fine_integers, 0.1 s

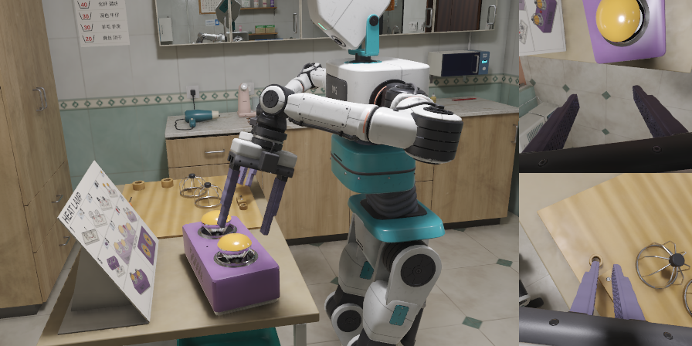R 386 -265 93, 38 34 -86, 78 -62 9, 20. L 447 392 223, 33 13 -94, -92 -18 -35, 85. Base. Camera 519 1317 625, -11 -95 -30, -99 13 -4
38601,-26507,9297,-25947,-12861,-7629,2022,44684,39192,22260,-21823,17807,-2468,8459,0,0,0

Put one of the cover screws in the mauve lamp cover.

36978,-29925,8875,-26043,-11239,-7892,2022,44685,39200,22249,-21818,17798,-2451,8459,-2,3,4
